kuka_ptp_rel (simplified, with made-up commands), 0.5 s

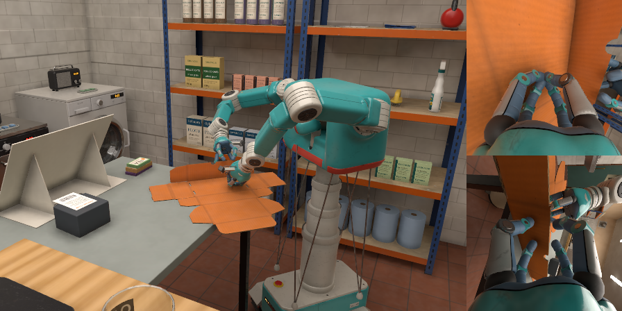R joints 48 65 -63 115 121 -25 -15, 418 -106 866, 14 90 -42, 73 20 66, 43, tips 0 -30 124, 26 0 123, 0 26 123, -27 0 123. L joints 107 33 -124 105 -22 -4 -23, 437 -16 816, 14 -66 -74, 66 -49 57, 0, tips 0 7 123, 7 0 122, 0 -4 122, -8 0 124. Torso joints 376. Base. Camera 976 1266 1424, -37 -87 -34, -92 39 2

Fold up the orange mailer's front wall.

R: PTP_REL {A1 11.12, A2 -6.37, A3 -13.37, A4 -2.43, A5 -10.36, A6 7.20, A7 13.10}
R: GRIP(39.4)
R: SET_thumb({thumb_x 0.0, thumb_y 0.8, thumb_z 0.2})
R: SET_index({index_x 1.9, index_y 0.0, index_z 0.0})
R: SET_middle({middle_x 0.0, middle_y 1.7, middle_z -1.0})
R: SET_ring({ring_x -0.3, ring_y 0.0, ring_z 0.5})
L: PTP_REL {A1 -0.23, A2 0.16, A3 0.16, A4 -0.23, A5 -0.12, A6 0.31, A7 -0.08}
L: SET_index({index_x 2.1, index_y 0.0, index_z 0.0})
L: SET_middle({middle_x 0.0, middle_y -1.1, middle_z 0.0})
